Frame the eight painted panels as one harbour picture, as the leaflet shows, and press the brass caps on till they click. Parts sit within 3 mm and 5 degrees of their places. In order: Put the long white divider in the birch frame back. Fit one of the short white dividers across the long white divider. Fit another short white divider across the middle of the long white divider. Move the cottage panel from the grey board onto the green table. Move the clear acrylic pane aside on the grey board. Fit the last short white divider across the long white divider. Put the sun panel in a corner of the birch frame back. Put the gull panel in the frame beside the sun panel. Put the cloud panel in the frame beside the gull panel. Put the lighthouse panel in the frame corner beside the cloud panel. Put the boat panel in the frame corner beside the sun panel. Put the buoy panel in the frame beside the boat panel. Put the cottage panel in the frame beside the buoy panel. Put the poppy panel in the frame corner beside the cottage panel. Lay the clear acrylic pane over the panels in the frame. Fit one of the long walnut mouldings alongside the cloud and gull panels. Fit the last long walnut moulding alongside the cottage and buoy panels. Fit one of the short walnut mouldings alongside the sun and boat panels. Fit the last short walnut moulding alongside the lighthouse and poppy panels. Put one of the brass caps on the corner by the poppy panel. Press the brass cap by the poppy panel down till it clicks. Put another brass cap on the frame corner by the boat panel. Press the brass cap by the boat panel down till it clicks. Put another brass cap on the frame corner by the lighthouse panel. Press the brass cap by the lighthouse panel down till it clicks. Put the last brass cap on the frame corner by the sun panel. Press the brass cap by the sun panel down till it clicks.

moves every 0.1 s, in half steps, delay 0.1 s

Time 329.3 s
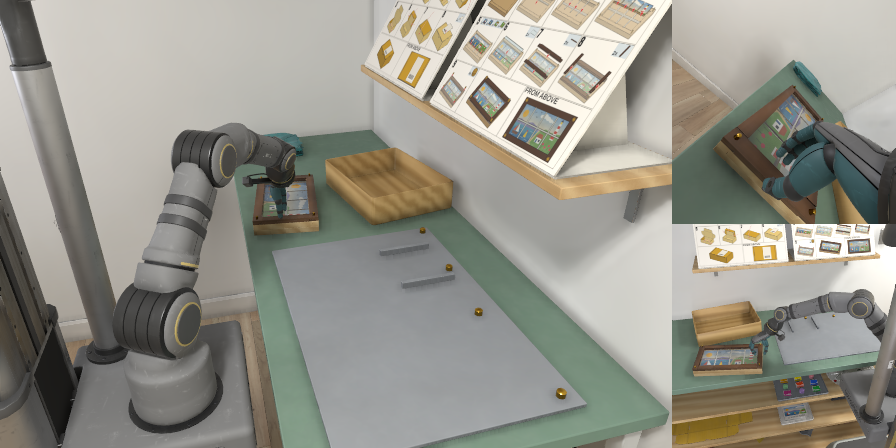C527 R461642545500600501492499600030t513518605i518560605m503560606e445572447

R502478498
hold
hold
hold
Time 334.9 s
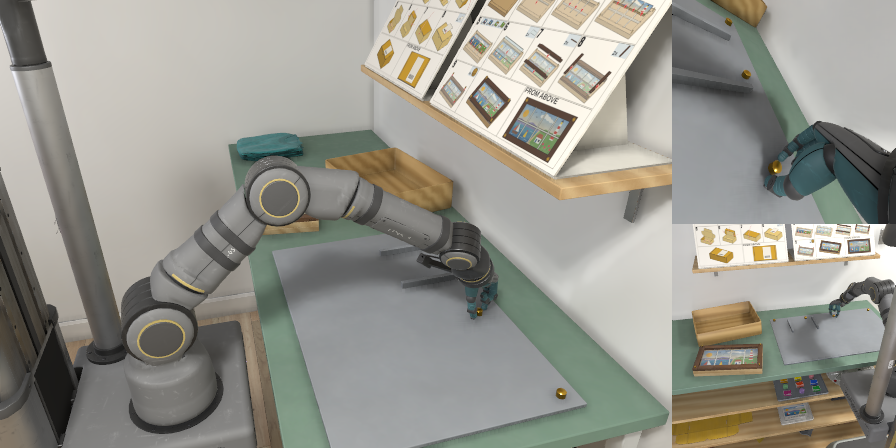C527 R564653449500600500573500568013t513521604i513558605m505537562e476575419

Ri500496500
Rt500505500i500495500
Rt500504500i501494500
Rt500504500i501494500
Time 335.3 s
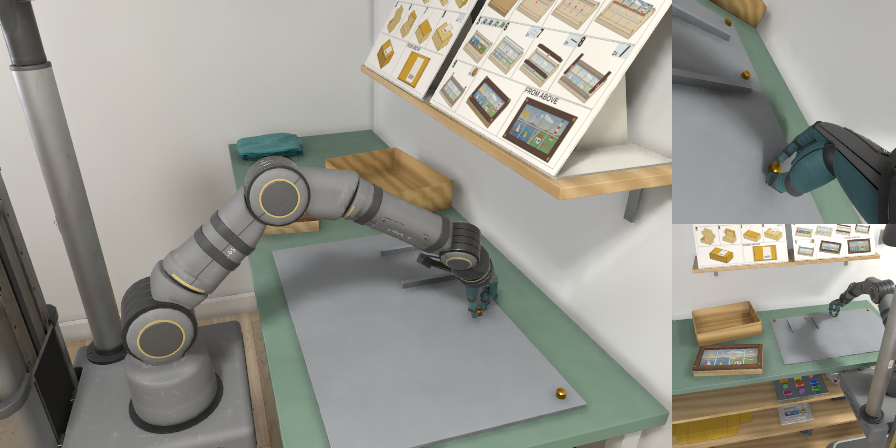C527 R564653450500600500573500568008t513526605i513556606m505537562e476575419

Rt500504500i501493500
Ri501492499
Rt500504499i501492498
Rt501509496i502488495m500500498
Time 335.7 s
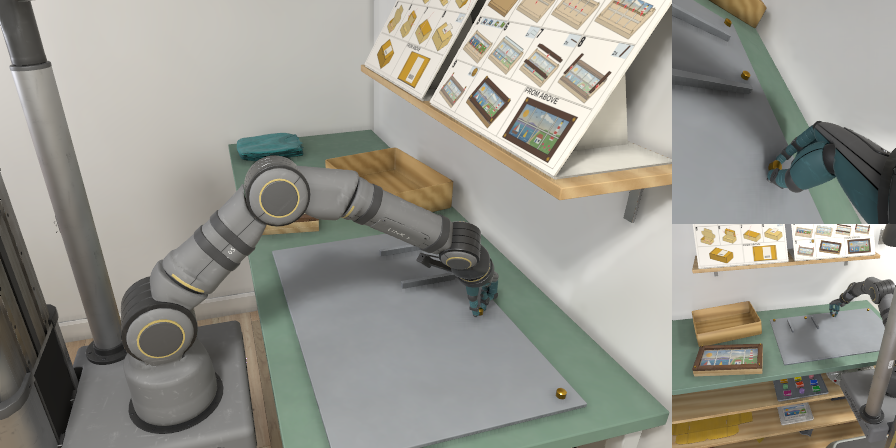C527 R564653450500600500573500568003t513529605i513553607m505537562e476575419

Rt501514494i502485494m500500497
hold
Rm500500497
hold
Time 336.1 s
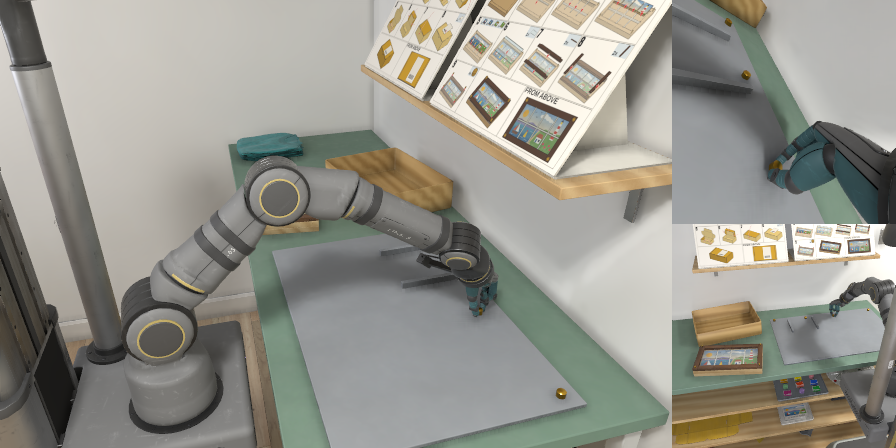C527 R564653450500600500573500568001t513530604i513551605m505537560e476575419

Rt501513496m500500497
hold
hold
R500490498m500500498
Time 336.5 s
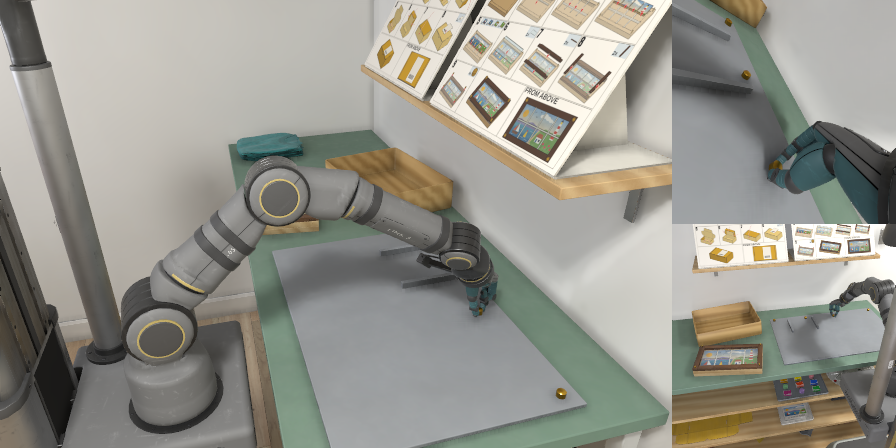C527 R564653450500600500573500568002t513530604i513551605m506537556e476575419

R500474498
R498446500
R491420508m500500498
R464418527500496500500
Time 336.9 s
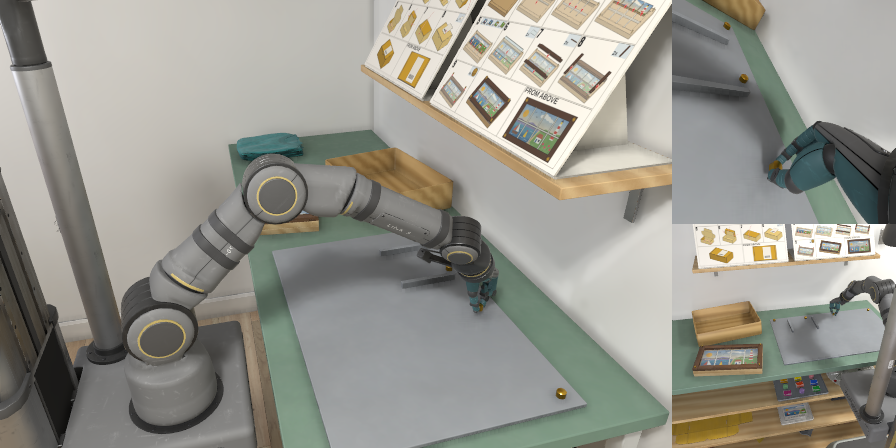C527 R564649450500600500573501568002t513530604i513551605m506537555e476574419

R434430550500490500500
R398454579502486500500
R375474597502482500500
R358488608502482500500
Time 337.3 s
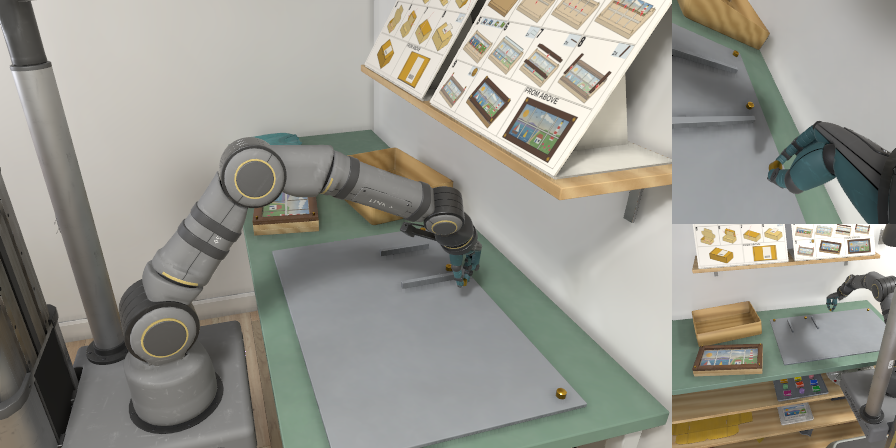C527 R555639457500600500570500571002t513530604i513551605m506537553e468568419

R353496613502480500500
R350498615502480500500
R350500615502480500500
R350500615502480500500
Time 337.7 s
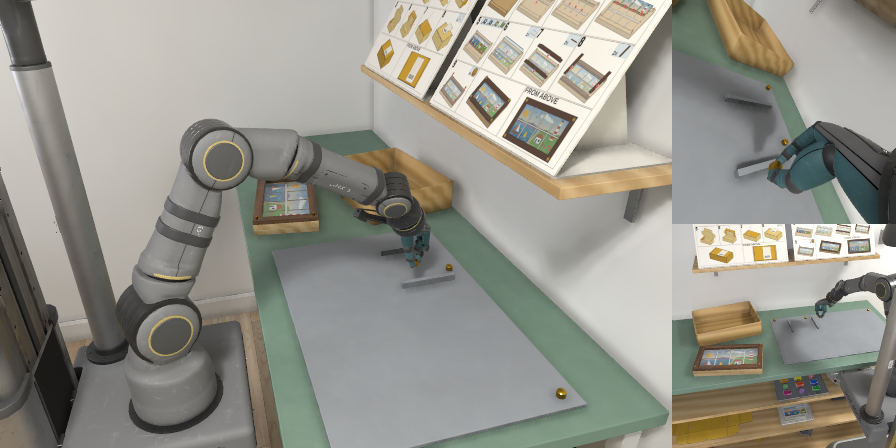C527 R533639475501600501563499578002t513530604i513551605m506537553e456561420

R350500615502480500500
R351500613502480500500
R350498615502480500500
R350498615502480500500
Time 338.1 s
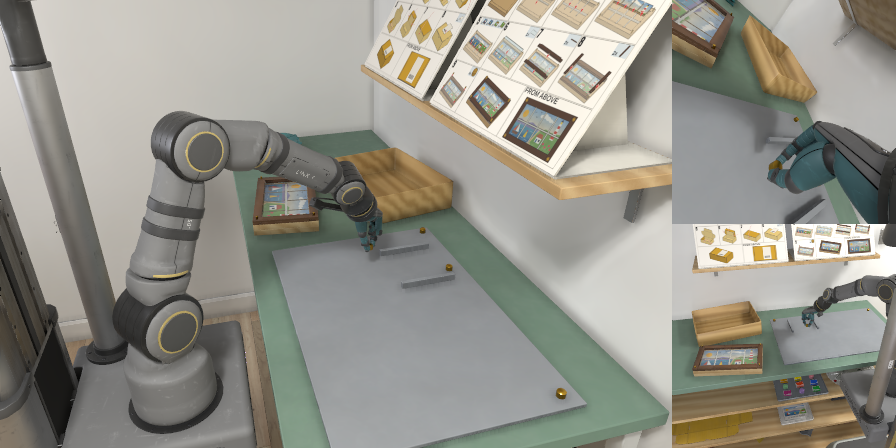C527 R511639492501600502555498584002t513530604i513551605m506537553e447558421

R350498615502480500500
R350498615502480500500
R351498615502482500500
R350498615502482500500
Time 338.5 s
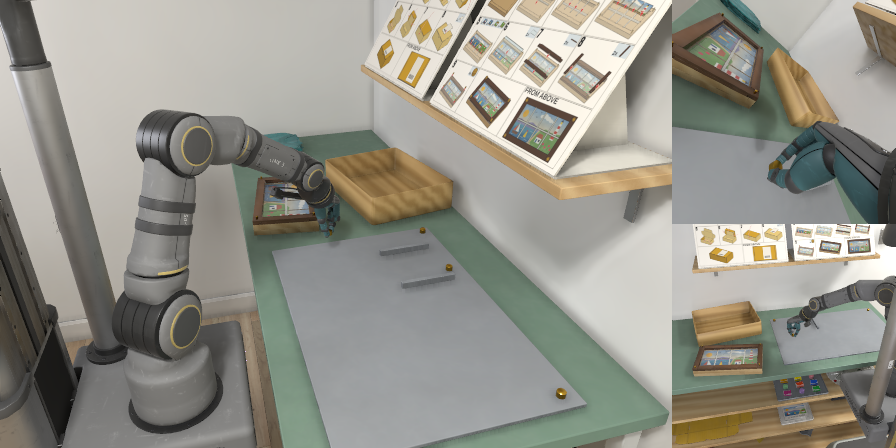C527 R489639510502600502546497589002t513530604i513551605m506537553e442558424

R350498615502482500500e451520557
R351498613502480500500
R353498611502480500500
R365498601504482499500
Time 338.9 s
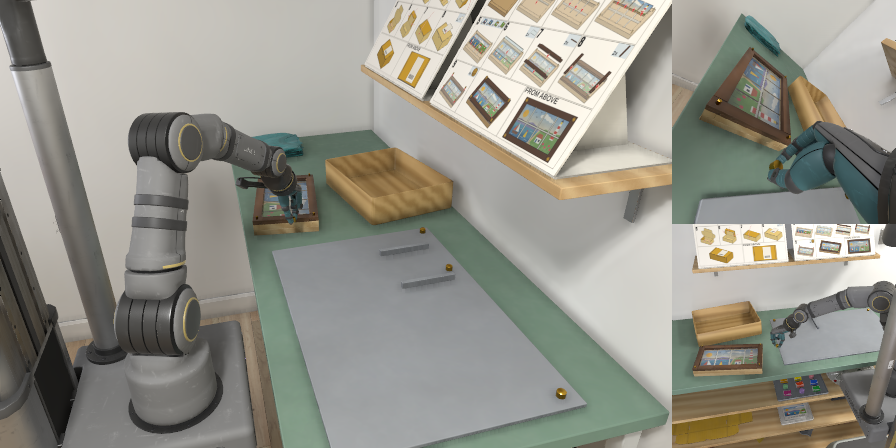C527 R467639528502600503537497593002t513530604i513551605m506537553e435560432

R383500587502486500500
R416506563502490500500
R446512540502492502500
R473512521
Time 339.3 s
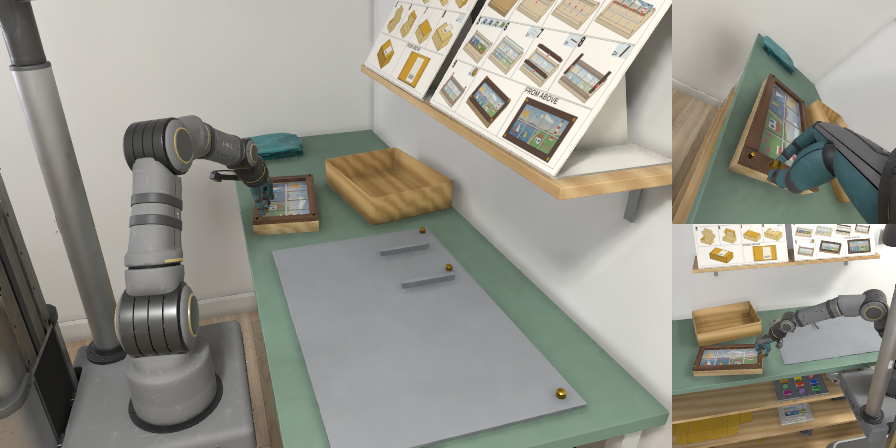C527 R451639541502600504530496595002t513530604i513551605m506537553e429565441

R489506508502498502500
hold
R500500500
hold
hold
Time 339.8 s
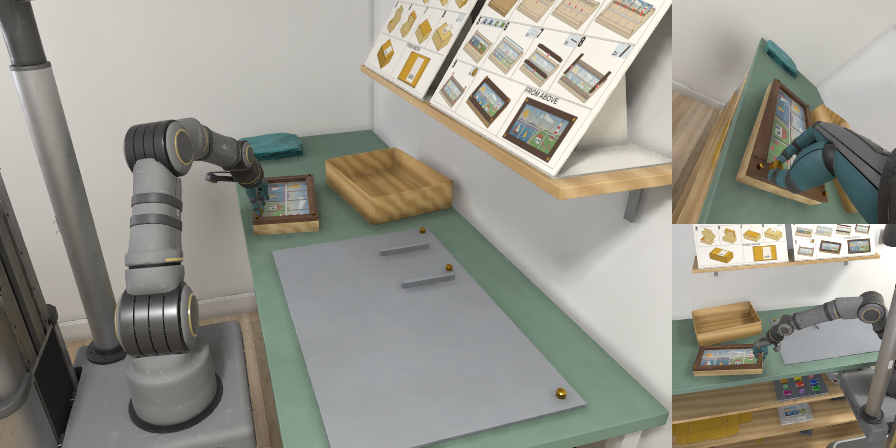C527 R448640543501600504529495596002t513530604i513551605m506537553e428567443

hold
R500500498
R496502499
R492504499
R490506502
R490508502
R490508502
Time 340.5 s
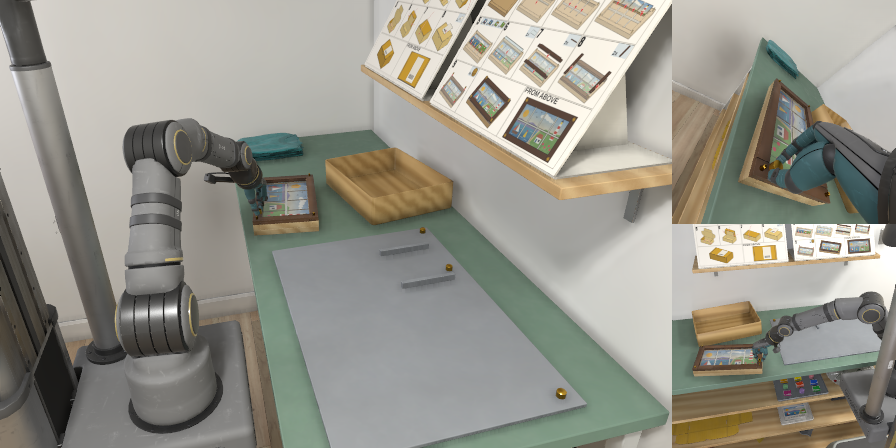C527 R447641543501600504529495596002t513530604i513551605m506537553e428567443

R492508501
R494510501
R498512500
R500514500
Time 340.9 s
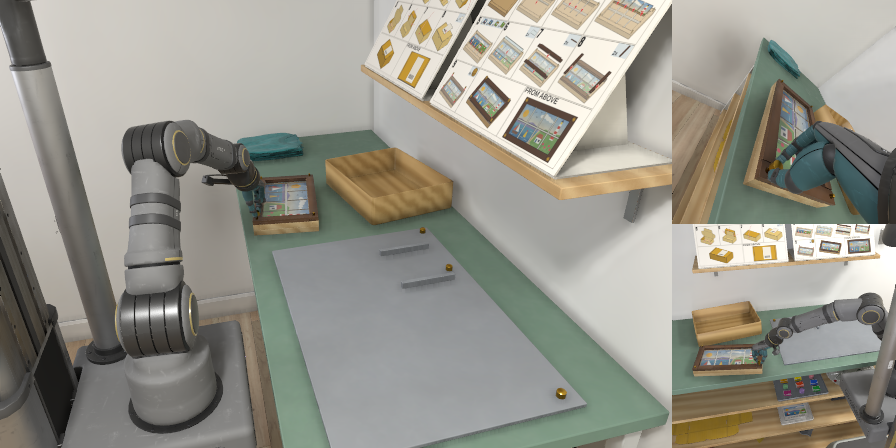C527 R446643543501600504529495596002t513530604i513551605m506537553e427567444

R500512498
R500512498t501514495i502487496m500501500
hold
hold
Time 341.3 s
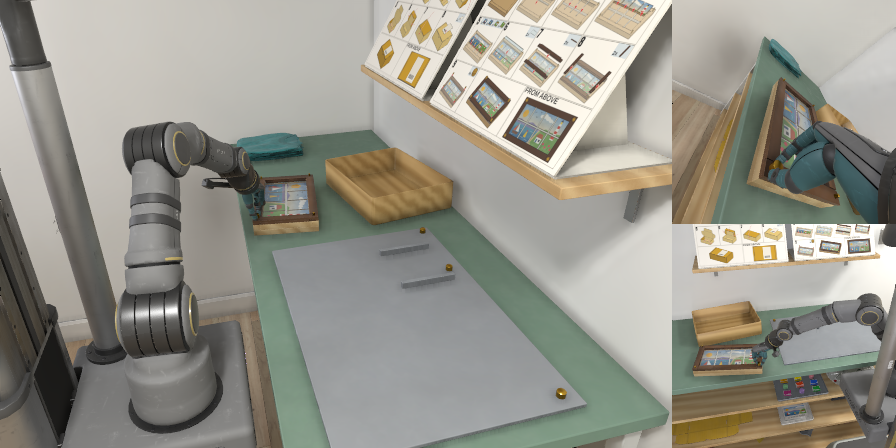C527 R445645544501600504529495596002t513530604i513551605m506537553e427568444

hold
Rt502510497i502490497
Rt501504499i501496499
Rt500499500i500501500
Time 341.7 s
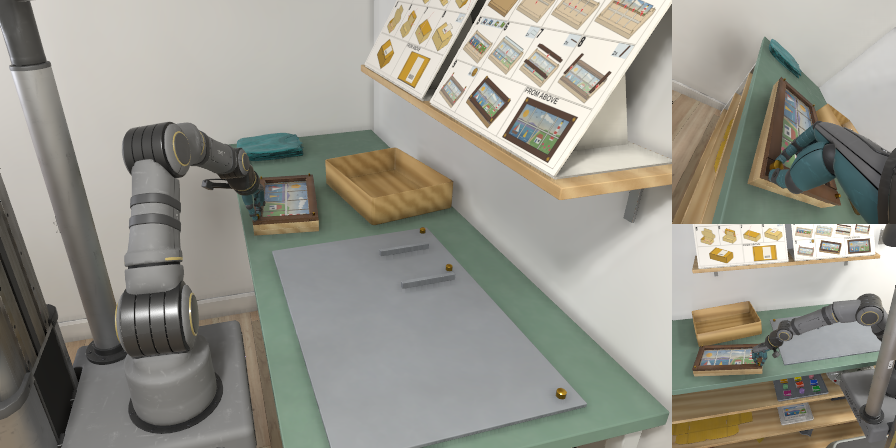C527 R445645544501600505529495596002t512530604i513551606m506538553e427568445

Rt500499500
Rt500498500i499502500
R502502498t500498500i499503500
Rt500497500i499504500
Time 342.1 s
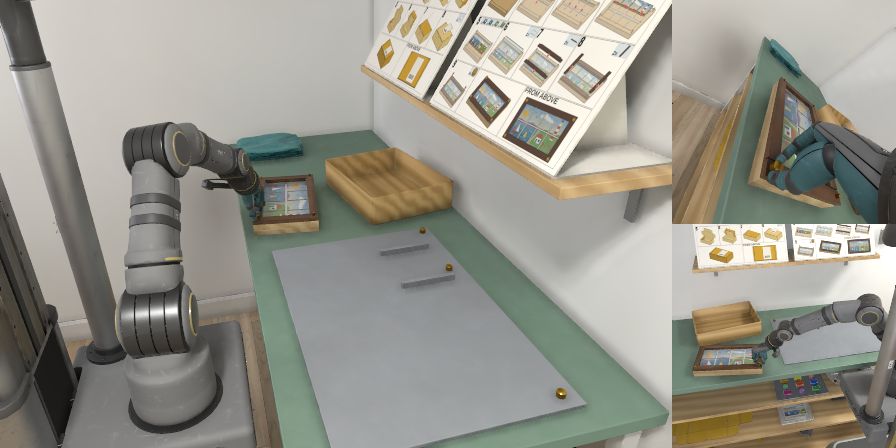C527 R445645544501600505529495596005t512528604i513552606m506538553e427568445

Ri499505500
Ri500504500
Ri500504501
Ri500504501
R502492500
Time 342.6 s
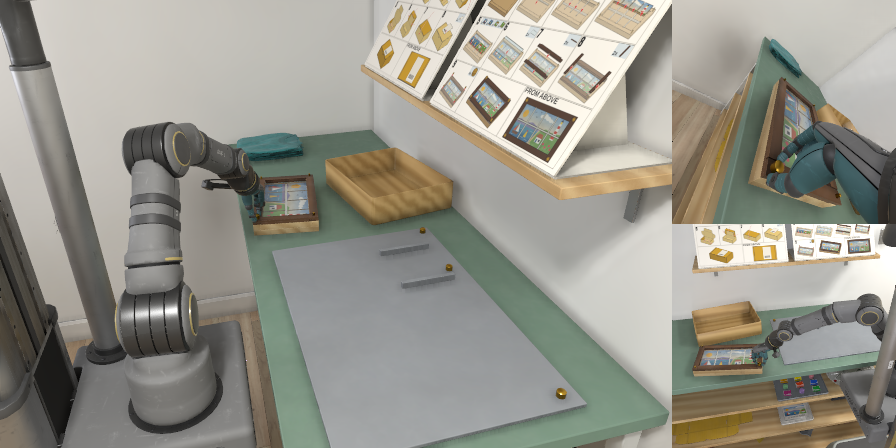C527 R445645543501600505529495596009t512525604i513555605m506538553e427568445

R502482500t501503500i500499500m500499509
R502476500t501505500i500495500
R500474500
Rt500505500i500494500
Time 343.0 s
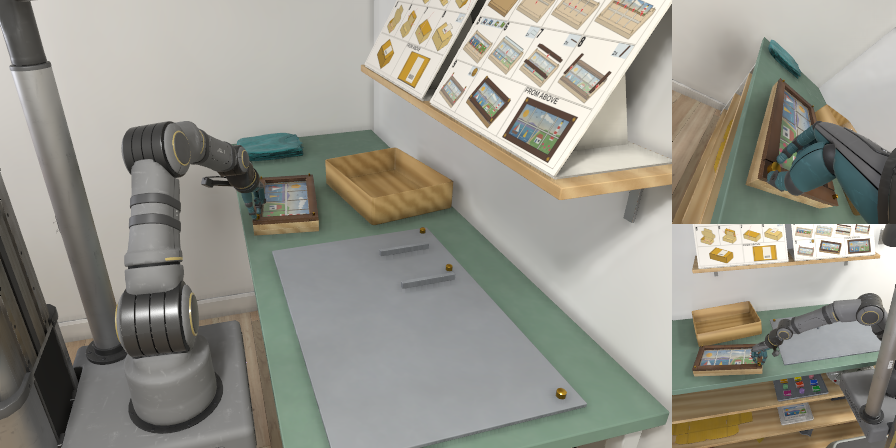C527 R445643544501600505529495596004t512528604i513554606m506537561e427568444

Rt500504500i501494500
R502502500t500504500i501494500
R502510500t500504500i501494500
R502514500t500504500i501494499
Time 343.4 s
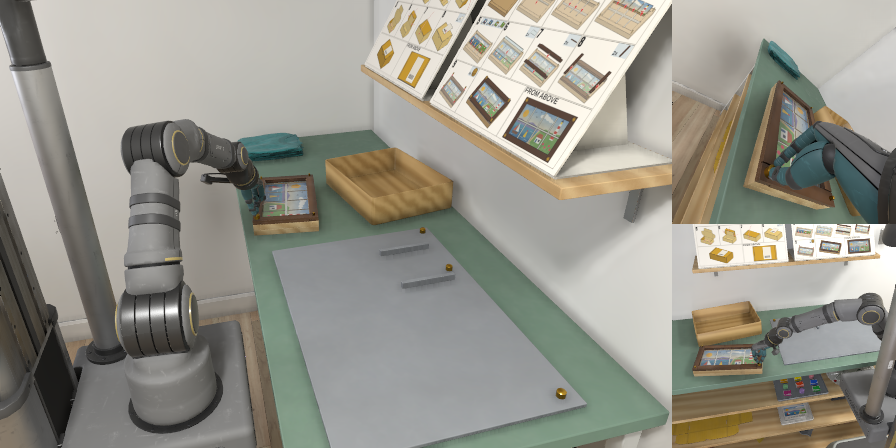C527 R445642544501600505529495596000t513533605i514547606m506537562e427567444

R502516498t500505499i501494498
R502520498t501512496i502487495m500500498
R502524498t502517492i503482492m500500497
Rt502515494i503485494
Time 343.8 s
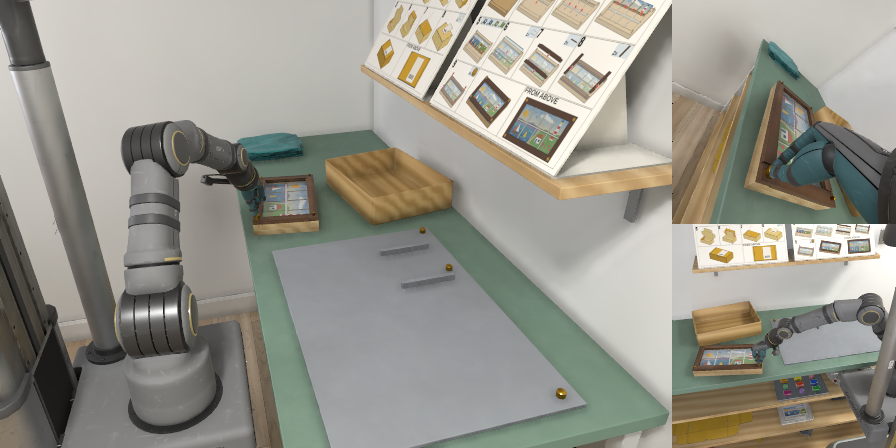C527 R445642544501600505529495596000t513535605i514544606m506537561e427568444

Rt501508497i502491497m500500497
Rt501507498i502492497
hold
R502522498
hold
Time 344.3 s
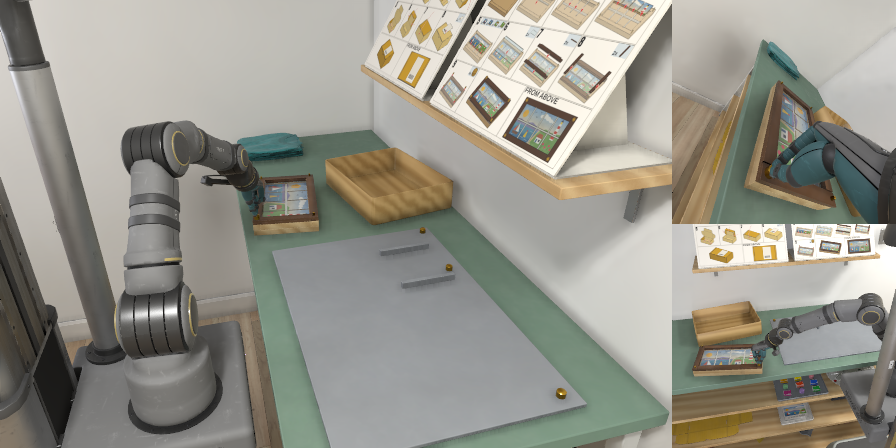C527 R445642544501600506529494596000t513535604i515544606m506537557e427568444

R502520498
R502510498
R505496495
R528484485498504500500t500502499i500497499m500500501
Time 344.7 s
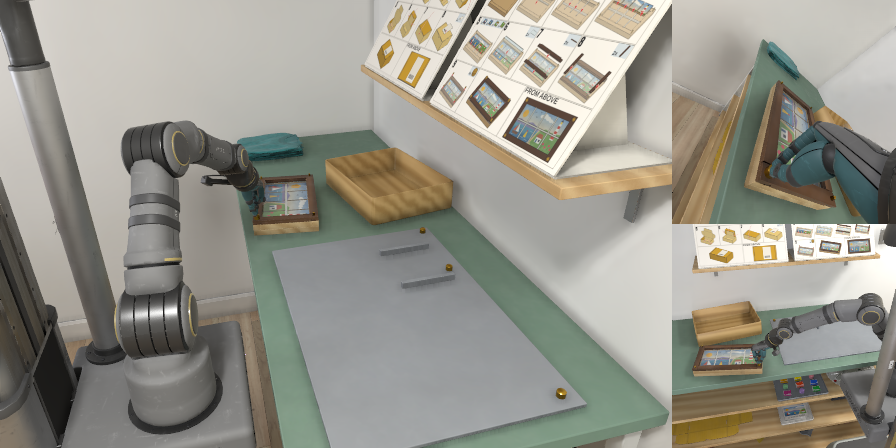C527 R445642544501600506529494596000t513535604i515544606m506537557e427568444

R560472471498508500500t500493500i499507500m500500504
R605472451498514500500t499486500i498513500m499500505
R639478435498518500500t500487500i498513500
R662490425498520500500
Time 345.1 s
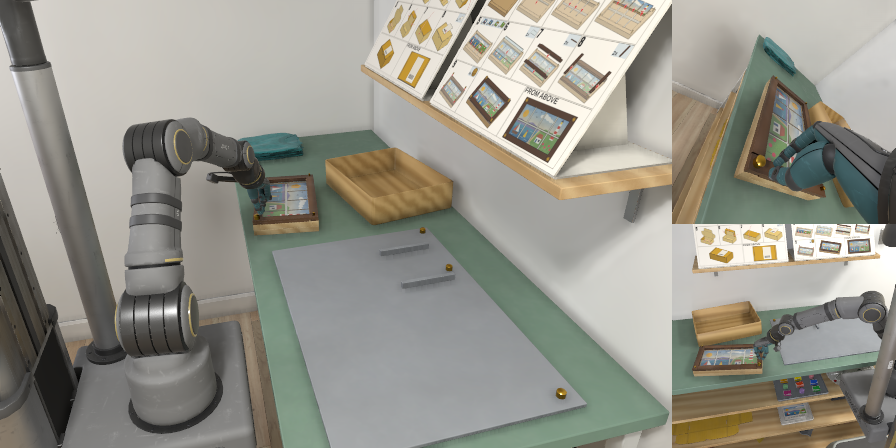C527 R451640541501600504532495595001t513529604i514549606m505537561e429566442

R675496419498522500500
R679498418498524500500
R680498416498524500500
R680498416498524500500
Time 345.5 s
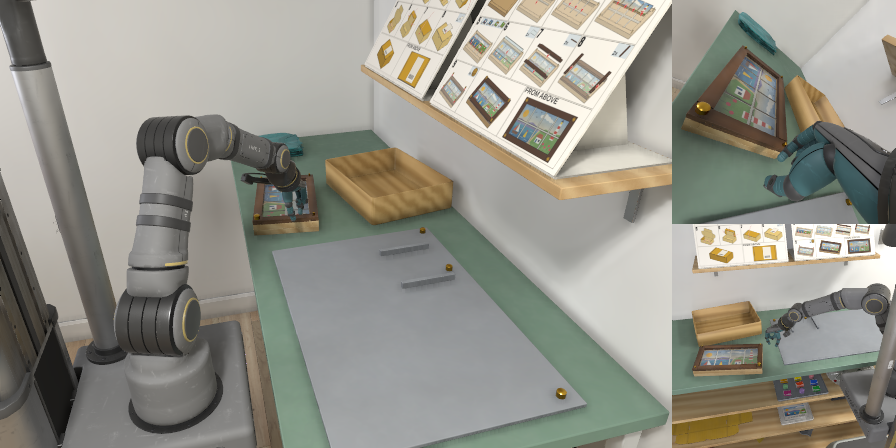C527 R476639530501600503542497591014t513521604i513557606m505537562e437563436

R680498416498524500500
R680498416498524502500e560512494
R680500416498524502500
R680500416498524500500
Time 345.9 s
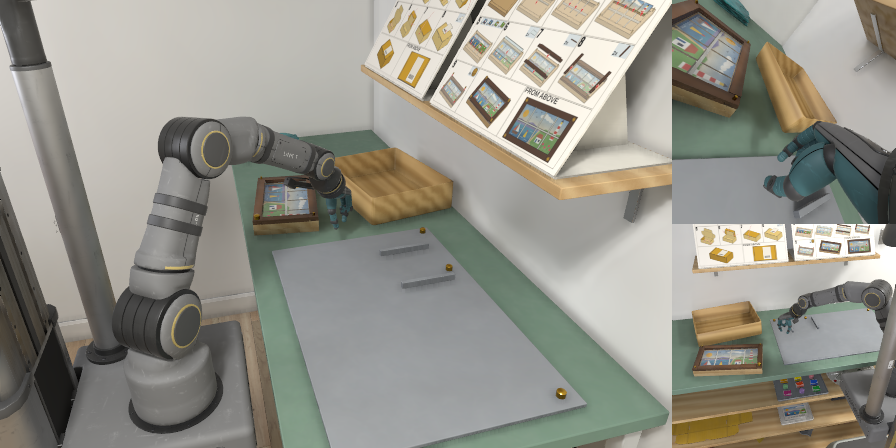C527 R502638517501600502553498585014t513521604i513557606m505537562e446563434

R680500416498524500500
R680498416498524500500
R678498416498524500500
R671500420500522500500
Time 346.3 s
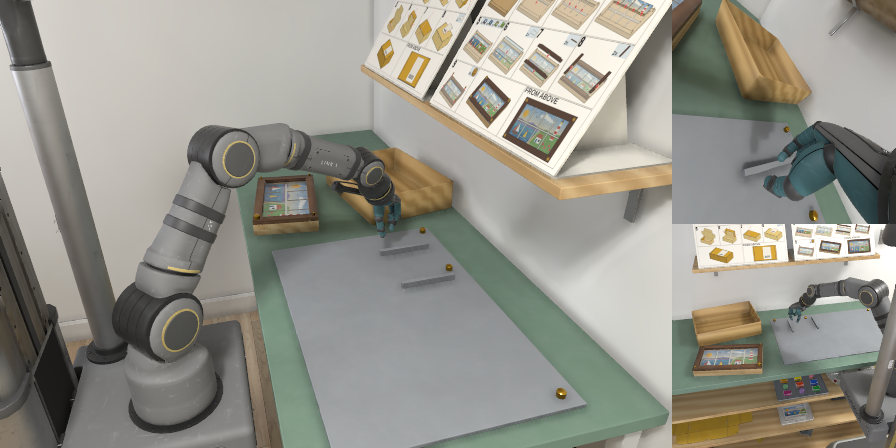C527 R528638505500600501563499578014t513521604i513557606m505537562e457568434

R655506424500520500500
R620526441500516500500
R582548459
R547558478
